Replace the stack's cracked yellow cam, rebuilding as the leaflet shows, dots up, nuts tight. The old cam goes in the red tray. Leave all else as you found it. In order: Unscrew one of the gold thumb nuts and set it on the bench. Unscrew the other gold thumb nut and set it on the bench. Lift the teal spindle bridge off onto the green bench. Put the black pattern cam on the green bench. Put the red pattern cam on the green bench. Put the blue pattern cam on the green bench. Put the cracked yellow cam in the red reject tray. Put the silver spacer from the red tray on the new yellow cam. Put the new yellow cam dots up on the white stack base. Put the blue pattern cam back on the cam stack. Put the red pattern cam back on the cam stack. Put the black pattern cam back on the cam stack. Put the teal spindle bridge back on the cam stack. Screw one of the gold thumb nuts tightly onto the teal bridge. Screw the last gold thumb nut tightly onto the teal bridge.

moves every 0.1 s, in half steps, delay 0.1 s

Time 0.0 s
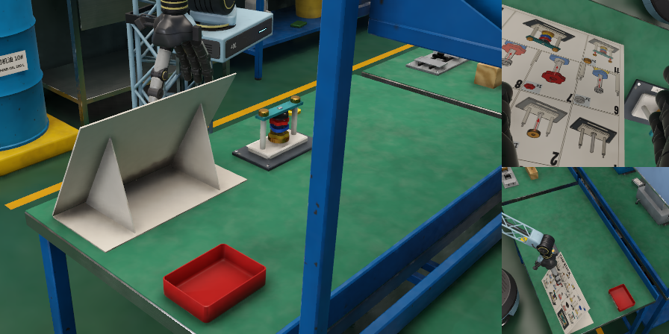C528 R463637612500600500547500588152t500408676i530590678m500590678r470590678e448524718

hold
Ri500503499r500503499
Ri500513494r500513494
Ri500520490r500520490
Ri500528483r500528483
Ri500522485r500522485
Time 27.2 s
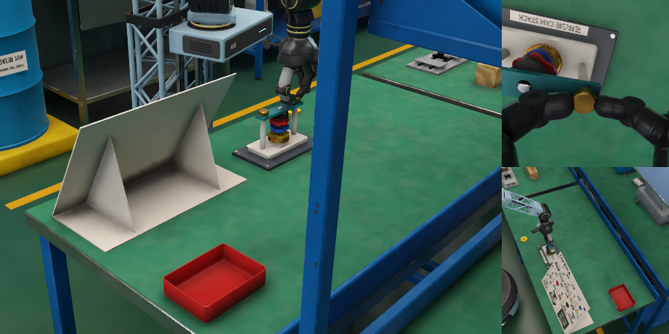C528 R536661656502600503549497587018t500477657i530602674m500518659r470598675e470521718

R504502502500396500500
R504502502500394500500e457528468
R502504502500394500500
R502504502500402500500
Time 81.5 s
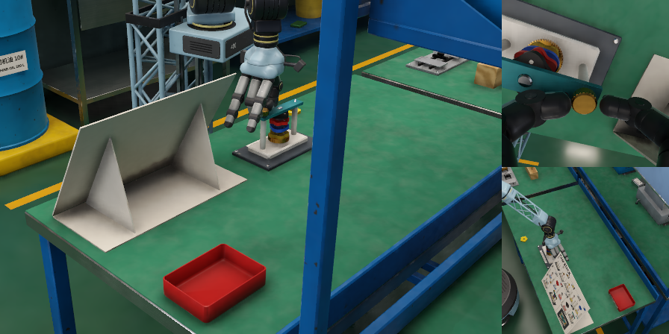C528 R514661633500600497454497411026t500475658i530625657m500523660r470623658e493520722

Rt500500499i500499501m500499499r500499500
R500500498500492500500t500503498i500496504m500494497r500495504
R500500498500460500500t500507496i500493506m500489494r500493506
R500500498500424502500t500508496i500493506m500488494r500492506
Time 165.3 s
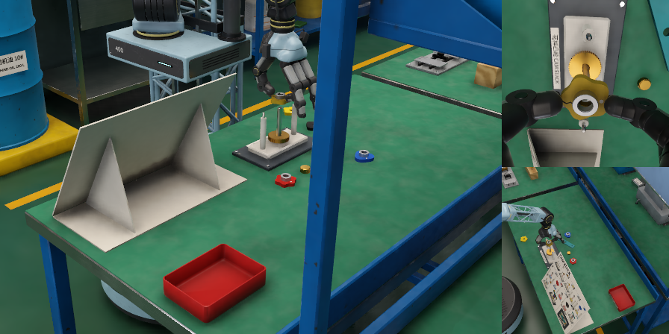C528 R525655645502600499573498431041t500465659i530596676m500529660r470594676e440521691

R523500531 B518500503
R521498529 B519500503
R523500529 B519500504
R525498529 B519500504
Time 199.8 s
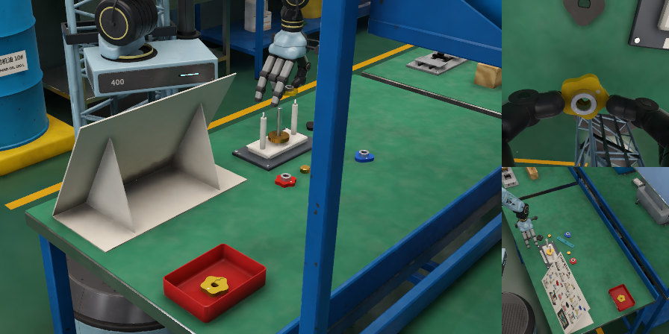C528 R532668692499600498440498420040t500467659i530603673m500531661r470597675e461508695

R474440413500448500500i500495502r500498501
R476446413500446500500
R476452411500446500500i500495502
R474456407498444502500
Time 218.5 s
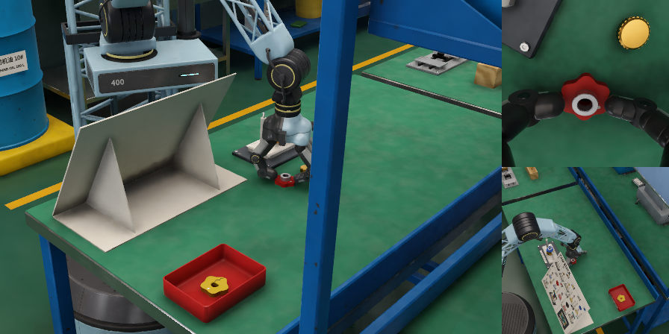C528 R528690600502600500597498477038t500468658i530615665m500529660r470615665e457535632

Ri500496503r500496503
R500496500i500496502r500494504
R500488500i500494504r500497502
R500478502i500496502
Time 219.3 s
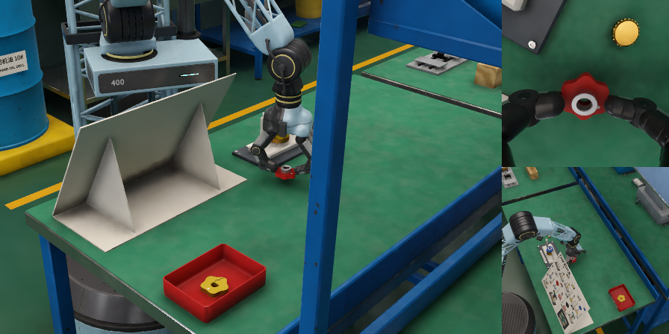C528 R528683601502600500597498477038t500467659i530604673m500529660r470606671e454531635

R498408556500502500500e465446562
R495414562i500497501
R493420568502498502500i500497501r500499500
R491428578i500496502r500501499
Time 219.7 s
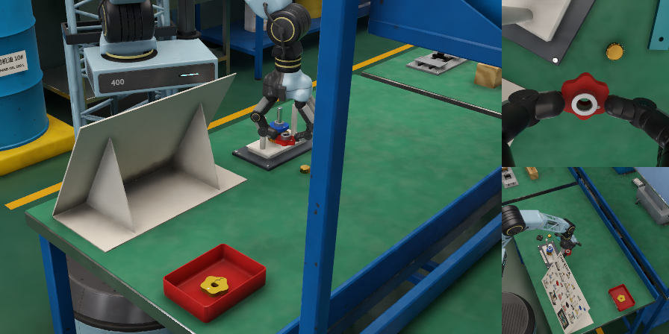C528 R527665611502600499597497475038t500467659i530600674m500529660r470603673e447519649

R490440587502496502500i500496502r500500499
R486454591r500497501
R486468593
R489482573r500494503
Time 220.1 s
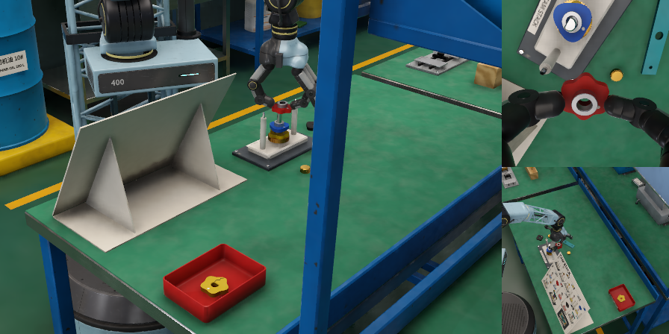C528 R525653628502600499597498477038t500467659i530596676m500529660r470602673e441510664

R494494536
hold
Rt500516492r500497501
R500500500
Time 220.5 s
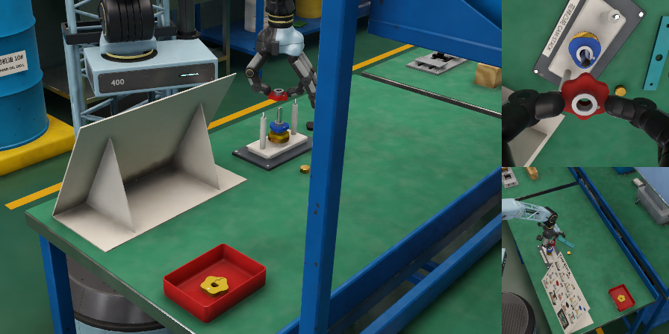C528 R523650638502600500597498477038t500467659i530595676m500529660r470597676e440507671

R503508514
R507526532502500502500
R510538540502498504500
R507538526
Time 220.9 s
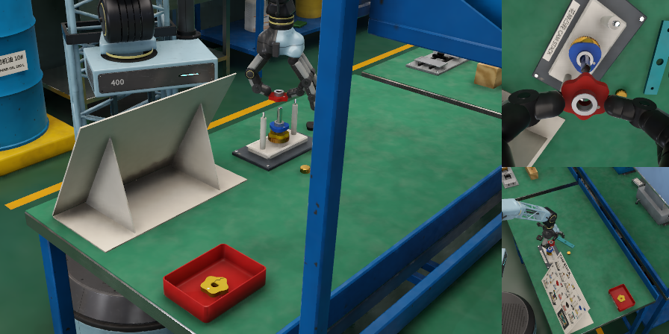C528 R524653641501600501597499477038t500467659i530595676m500529660r470594676e441508670

R502526510
R500512502
hold
hold
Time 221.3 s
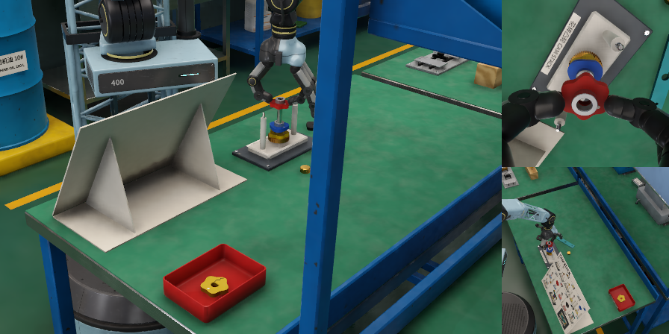C528 R525659644500600501598501478038t500467659i530595676m500529660r470594676e445510668

hold
R498504500
R498508500498502502500
R498510500
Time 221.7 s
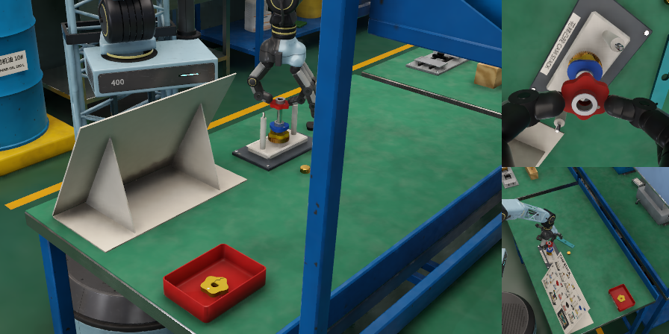C528 R525659644500600501598501478038t500467659i530595676m500529660r470594676e445510667

R500508500
R500508500
R500508500
hold
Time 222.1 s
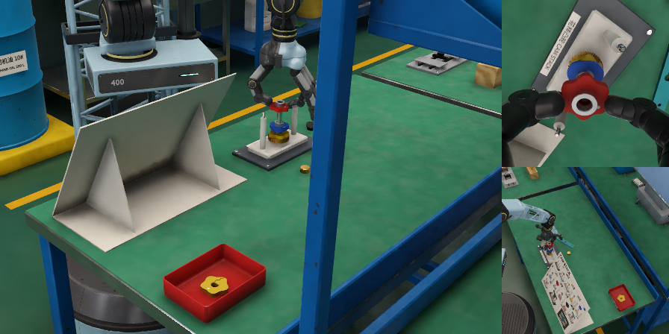C528 R525661644499600500597501477038t500467659i530595676m500529660r470594676e446510667

hold
hold
R498516500
R498532500
R500540500
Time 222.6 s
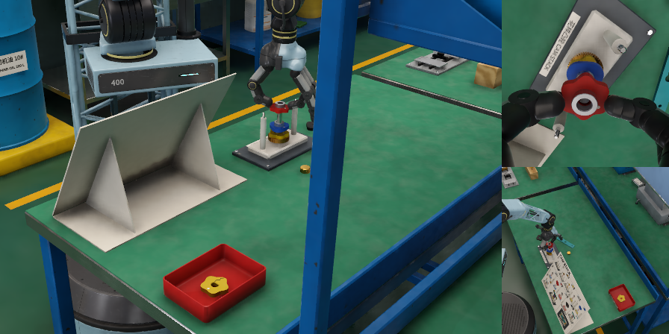C528 R525662644499600500597501477038t500468659i530595676m500529660r470594676e447511666

R500534502
R500524502
R500516500
hold
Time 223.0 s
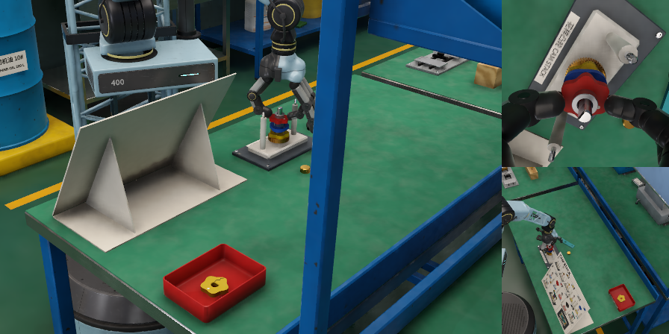C528 R525669644499600500597501477038t500468659i530595676m500529660r470594676e451514662

hold
Rt500512494m500482492
Rt500504498m500493498
Rt500499500m500500501
Rm500501500
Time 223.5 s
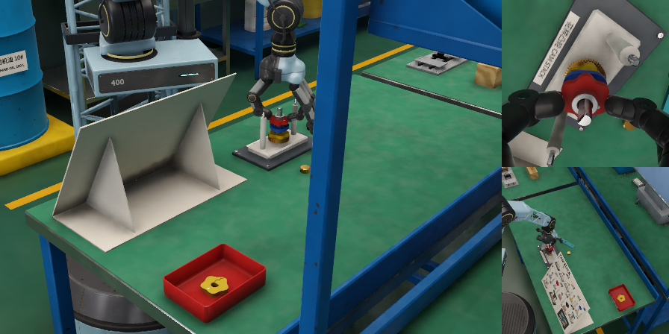C528 R525670644499600500597501477038t500467659i530595676m500529660r470594676e451514662

R498500500t500499500
R498496500t500498500m500502500
R500480500t500496500m500504500
R500462500t500495500i500510495m500505500r500510495
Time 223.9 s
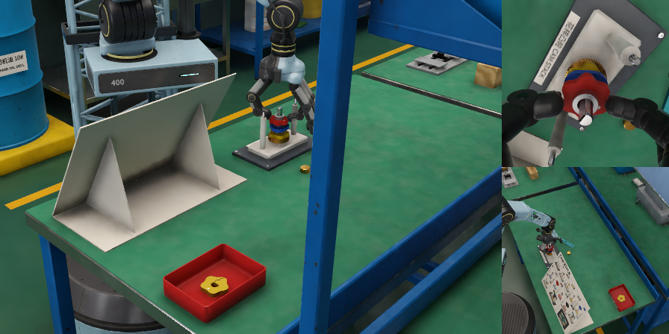C528 R524669644499600500597501477041t500466659i530595676m500530660r470594676e451514662

R500448500t500497500i500517491r500519489
R504446504i500522486r500520488
R523456527500498500500i500518487r500519487
R542474556500496498500r500513491
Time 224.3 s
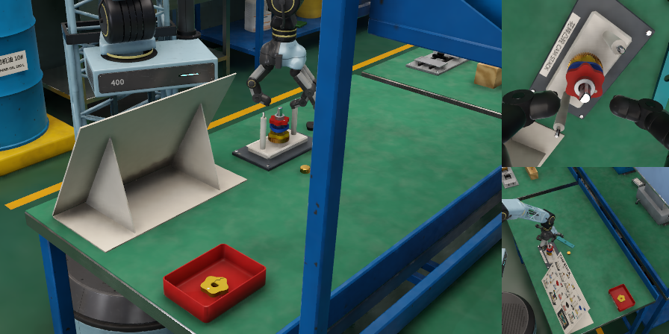C528 R525659645499600500597501477049t500463658i530613666m500535660r470613666e446510667

R557494578500492498500i500508493r500508493e526504507
R566512585500490498500i500505496r500504497
R566532583502484498500r500502498
R564548583502480498500
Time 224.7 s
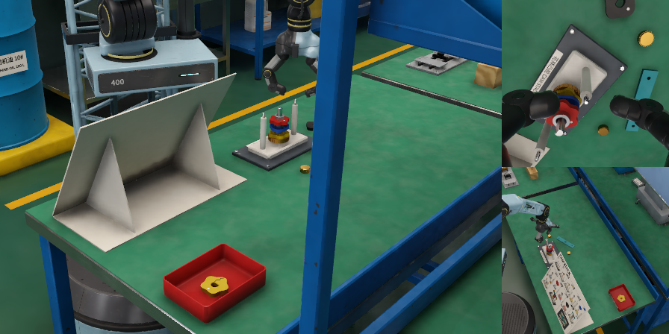C528 R537659660500600500599500483049t500463659i530624657m500535660r470624657e451511670

R555560576500478498500
R549570570500480496500r500503497
R542578558500484496500
R532580545502488496500
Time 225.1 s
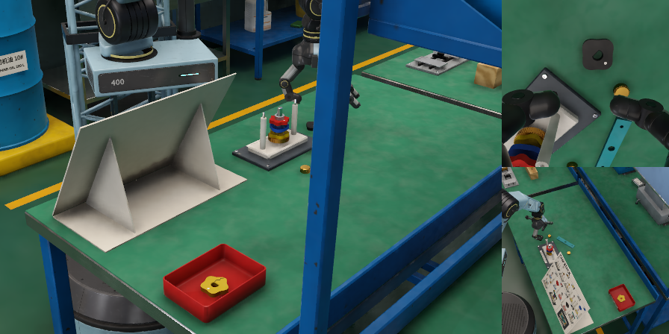C528 R548672675501600500600499498049t500463659i530625657m500535660r470621660e467517666

R517552525
R504520508
Rr500504496
hold
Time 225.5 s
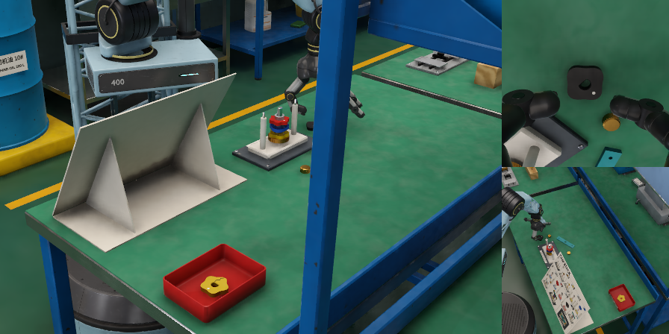C528 R551681680502600501600498501049t500463659i530624657m500535660r470622659e477523665

hold
hold
hold
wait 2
R500518500500498500500t500501499r500503497
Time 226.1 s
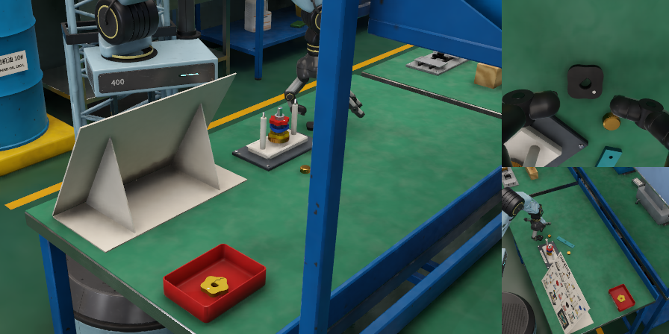C528 R551681680503600501600497501049t500463659i530624657m500535660r470622659e477523665

R500536500
R502544502m500499500
R500534502r500503497
R500522500
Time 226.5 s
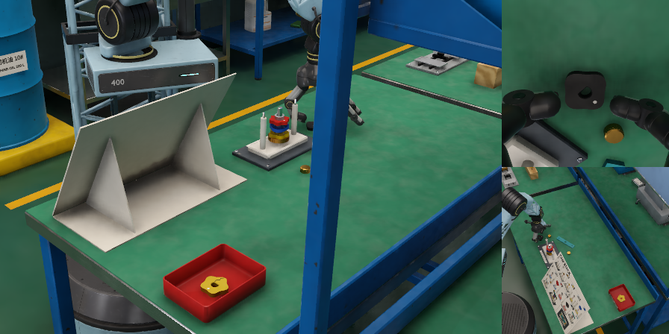C528 R552688680502600501600498502048t500464658i530624657m500535660r470621660e481526664

R500514500
R500508500r500503497
hold
hold
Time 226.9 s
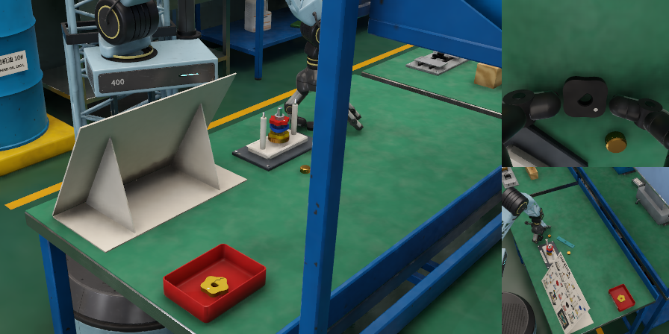C528 R552690680502600501600497502047t500464658i530624657m500534660r470620661e483528664

Rr500503497
Rt500501501m500499500r500505495
Rt500504501m500495500
Rt500508500m500492500
Rt500510500m500495500
Rt500506500m500495500
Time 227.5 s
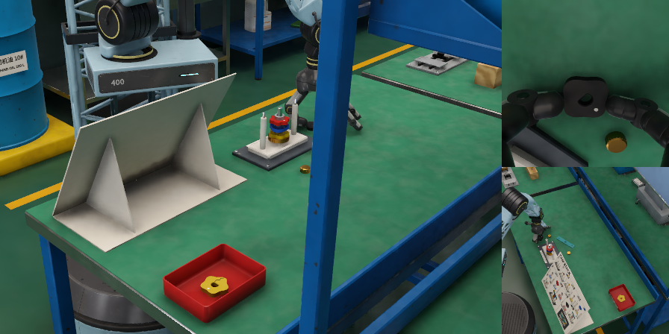C528 R552690680503600501600497502038t500468658i530624657m500529660r470619662e483528664

Rt500502499m500495498r500505495
Rt500501498i500497502m500493497r500503497
Ri500496503r500502498
Rt500503498i500495504m500493497r500502498
R500492500t500504498i500494505m500493497r500502498
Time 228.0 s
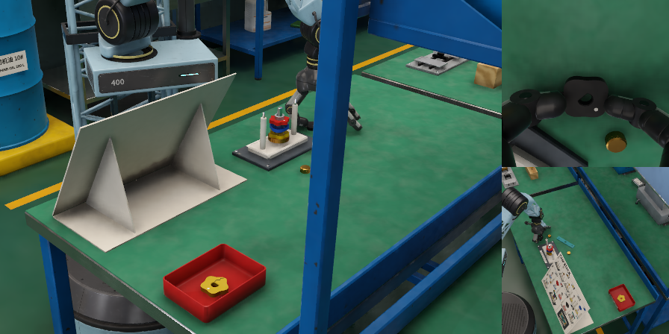C528 R552690680503600501600497502037t500469658i530622659m500528660r470618663e483528664

R500480500
R498466496t500505498i500494504m500491497r500502498
R496454490
R489432476t500506497i500496503m500490496r500503498
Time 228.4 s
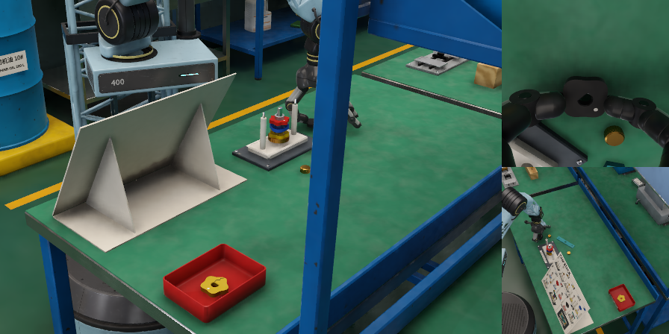C528 R552687680503600501600497502037t500469658i530615664m500528660r470615666e481526664

R483412465t500507497i500497502m500489496r500503497e424460497
R474402453i500497502m500488495r500503498e414456500
R470404447500502500500t500508497i500497502m500487495e414458508
R466412443
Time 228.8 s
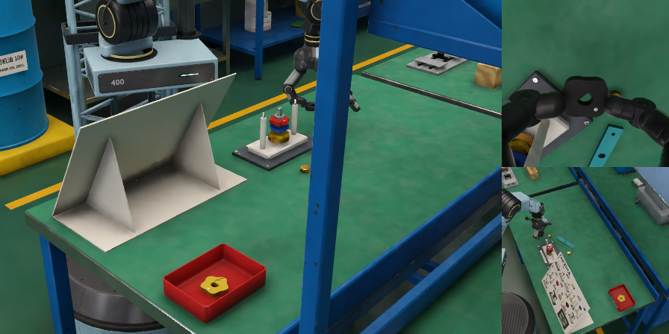C528 R548670673503600501600497502036t500469658i530611667m500528660r470613667e466518665

R459418440500504502500t500509496i500497502m500486494r500501499
R453428430
R449440422t500510495i500496502m500484493r500499500
R442460414
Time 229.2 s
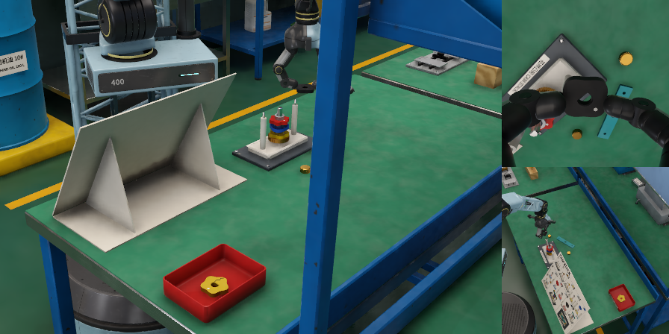C528 R540654661503600500600497501036t500469658i530608669m500528660r470613667e450510669

R440480410t500511495i500497502m500482492r500502499
R440502412500498502500
R447516420500496502500t500512495i500497502m500481492r500503498
R466514451t500513494i500496502m500480491
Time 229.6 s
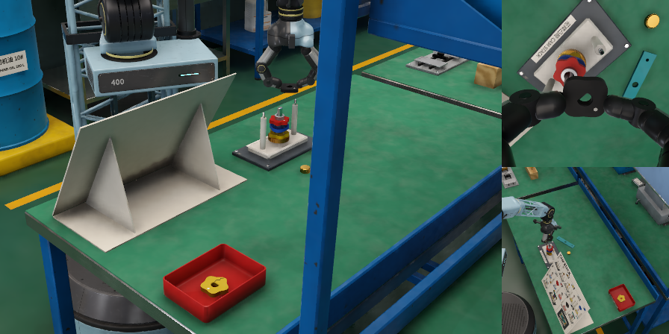C528 R529649644503600501600497501036t500469658i530605671m500528660r470611668e440508670

R487506481
Rt500514494i500497502m500479490r500498501
hold
Rt500515493i500497502m500477489r500498501
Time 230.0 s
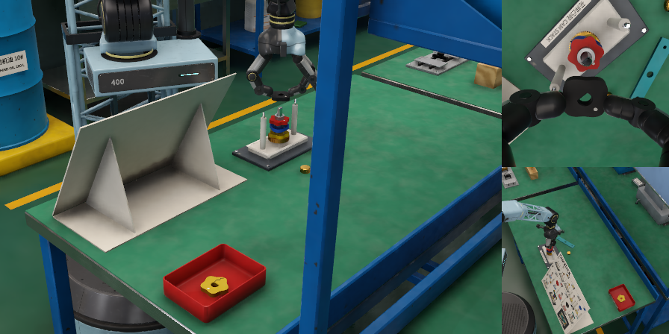C528 R524650637502600501600498502036t500469658i530601673m500528660r470612668e438508667

Ri500496502r500495503
Rm500476488r500493504
R500500502
Ri500498501r500494503
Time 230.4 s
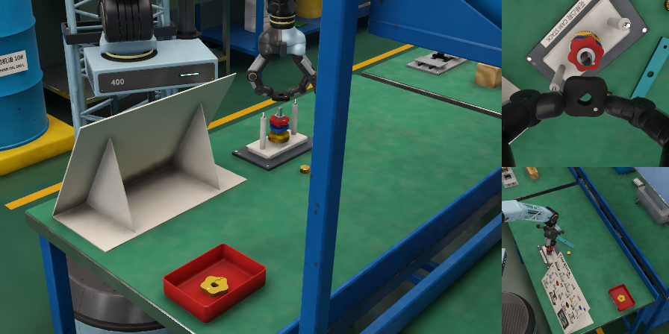C528 R524650637502600501600498502036t500469659i530598675m500528660r470606671e438508667

Rt500516492i500498501r500495503
Rr500495503
hold
R501508512
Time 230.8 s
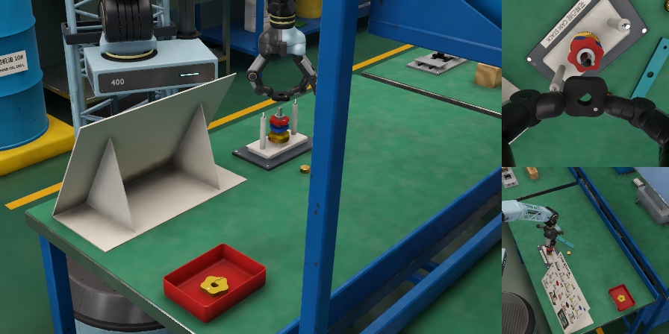C528 R524650637502600501600498502036t500469659i530596676m500528660r470600674e439508667

R501524534502498500500
R502536540
R501538528
R499528512
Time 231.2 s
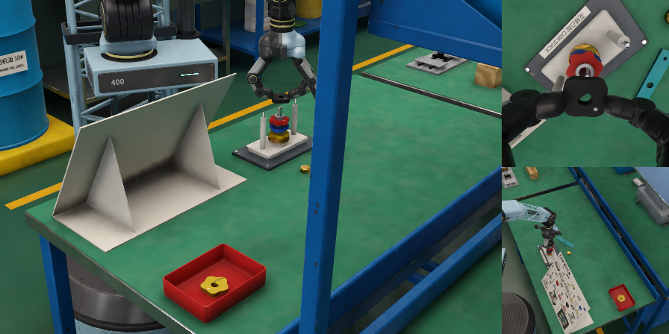C528 R525655643502600501600498503036t500469659i530596676m500528660r470598676e440509667

hold
hold
hold
hold
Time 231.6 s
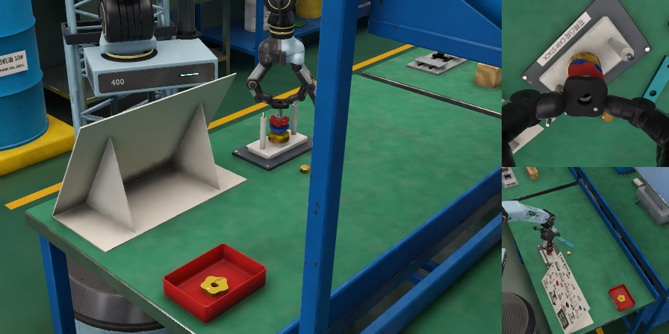C528 R524658644502600501600498503036t500469659i530596676m500528660r470598676e442510665

R502504500
R502508500502500500500
R500510500
R500508498
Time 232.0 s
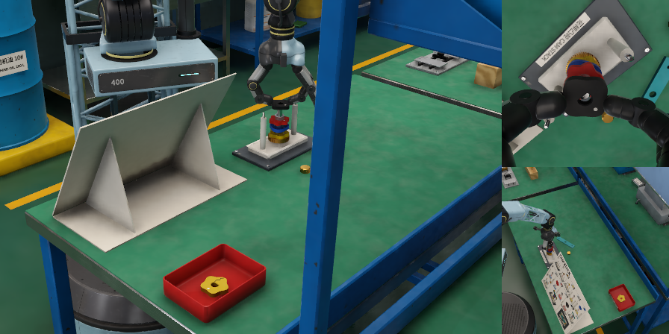C528 R525659644502600502600498503036t500469659i530596676m500528660r470598676e442510664

R500506500
R500506500
R500506500
hold
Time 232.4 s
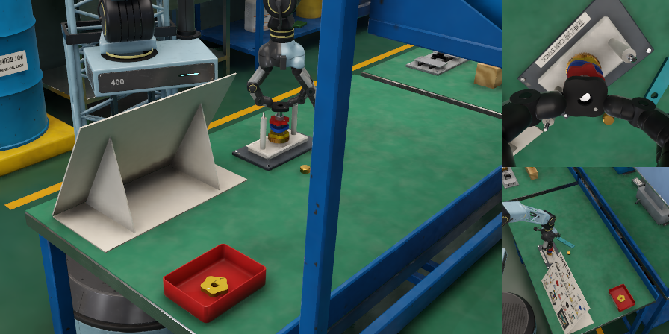C528 R525661644502600502600498503036t500469659i530596676m500528660r470598676e443511663

hold
hold
R500512500
R500522500
R500524500
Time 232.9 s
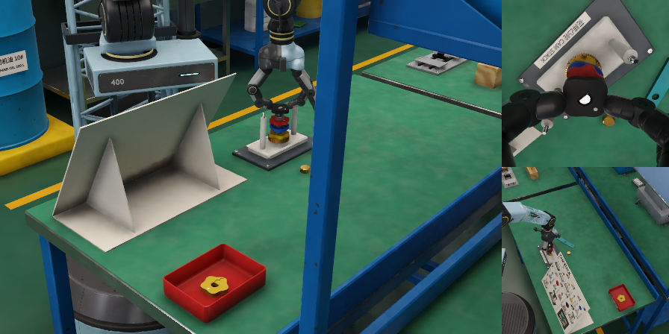C528 R525662644502600502600498503036t500469659i530596676m500528660r470598676e444511663

R500514500
R500506500
hold
hold
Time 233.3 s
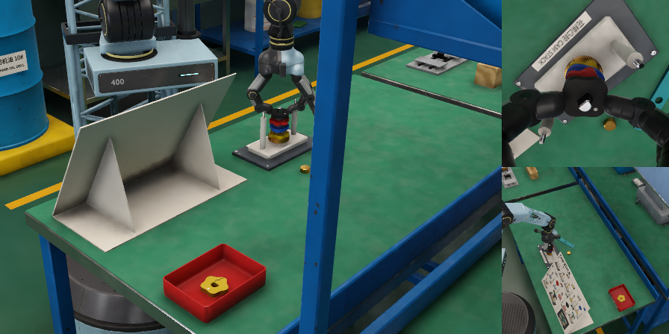C528 R525665644502600502600498503036t500469659i530596676m500528660r470598676e445512661

Rt500508497m500487495
Rt500501500m500499500
Rt500499500m500501500
R500500500
Rt500498500m500502500
R500494500t500498500m500502500
R500480500t500494500i500502499m500505500r500502499
R504466500t500495500i500515492m500505500r500514492
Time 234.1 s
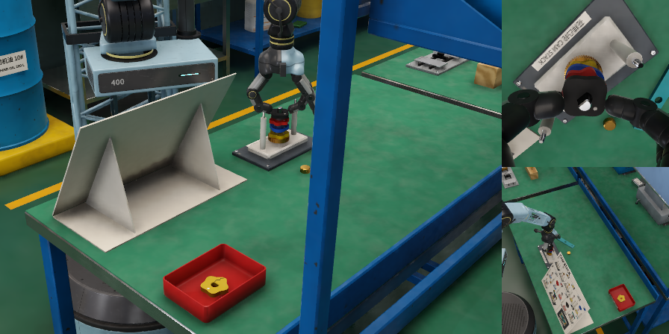C528 R525664644502600502600498503040t500467658i530596676m500530661r470598676e445512661

R522460493i500522487r500515491
R545466482500502500500t500499500i500520487r500513491
R573486471500508500500i500512491r500509493e533524465
R589508464498512500500i500509493r500510492
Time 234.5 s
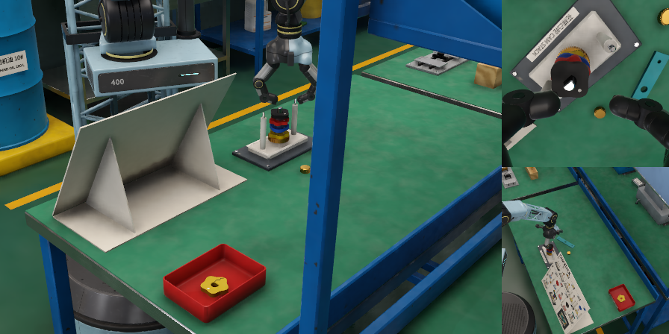C528 R531657642502600502600497502048t500463658i530617664m500534661r470613667e444511663

R593532464498516500500i500506495r500510492
R589550468498522500500i500504496
R581564471498524500500i500502498r500504496
R573574473498522498500
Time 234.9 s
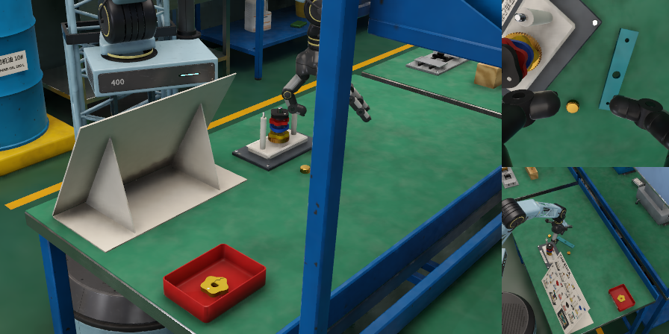C528 R549664635502600502599499489048t500463658i530623658m500535661r470623658e458521652

R561582477496518498500
R545580484496514498500
R526554491
hold
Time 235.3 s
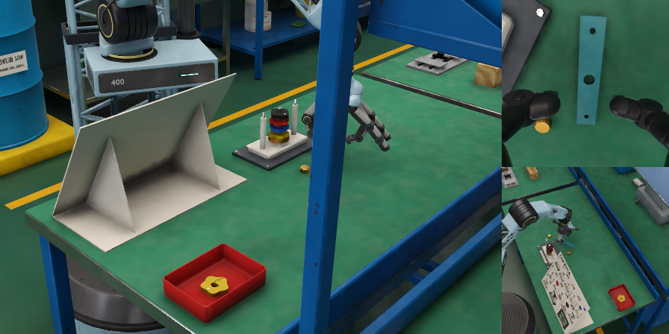C528 R561680630501600500597499477048t500463658i530624657m500535661r470624657e474533646

R498500500
hold
R500504500t500501499m500499499
R502520500t500505499m500495499
